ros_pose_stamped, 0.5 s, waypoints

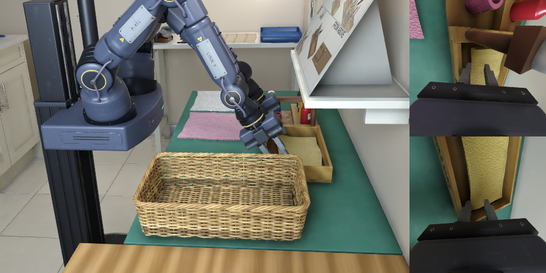R 576 -256 54, 55 1 -83, 83 1 55, 30. L 574 -74 52, 55 0 -84, 84 0 55, 30. Base. Camera 535 -1430 611, -13 91 -39, 99 13 -4
right_pose: {position: {x: 0.5756, y: -0.2561, z: 0.0537}, orientation: {x: 0.674, y: 0.681, z: 0.205, w: 0.201}}
right_gripper: {position: 0.0299}
left_pose: {position: {x: 0.5741, y: -0.0736, z: 0.0521}, orientation: {x: 0.676, y: 0.680, z: 0.203, w: 0.200}}
left_gripper: {position: 0.0296}
base: {forward: 0.0000, left: 0.0000, turn_left: 0.000}

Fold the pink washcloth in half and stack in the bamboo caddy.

right_pose: {position: {x: 0.5435, y: -0.2561, z: 0.1111}, orientation: {x: 0.674, y: 0.681, z: 0.206, w: 0.200}}
right_gripper: {position: 0.0479}
left_pose: {position: {x: 0.5429, y: -0.0746, z: 0.1107}, orientation: {x: 0.676, y: 0.680, z: 0.202, w: 0.200}}
left_gripper: {position: 0.0476}
base: {forward: 0.0000, left: 0.0001, turn_left: 0.000}
